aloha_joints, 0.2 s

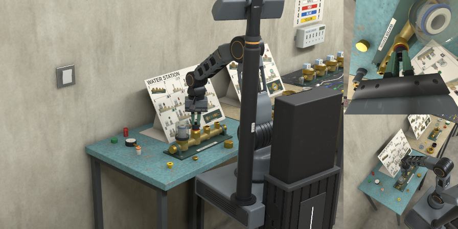R joints -1 8 120 0 51 36, 426 10 121, 0 0 -100, 57 82 0, 12. Torso joints 481. Camera -1162 1212 885, 78 -53 -35, -56 -83 0
[-0.024, 0.141, 2.102, 0.005, 0.899, 0.629, 0.13, 0.481]

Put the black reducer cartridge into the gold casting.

[-0.025, 0.170, 2.122, 0.006, 0.849, 0.628, 0.09, 0.481]
